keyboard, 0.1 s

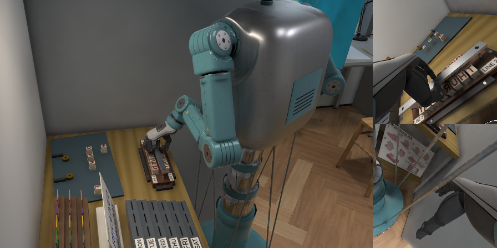R 279 874 1327, 15 99 -1, -98 15 9, 96, tips 15 -12 123, 21 106 124, 4 106 125. L -58 813 1085, 0 100 0, 96 0 26, 6, tips 18 -32 107, 18 -60 108, 7 -45 63. Base. Camera 869, 4 53 85, 100 -7 0

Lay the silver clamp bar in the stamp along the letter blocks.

L> f1 x6
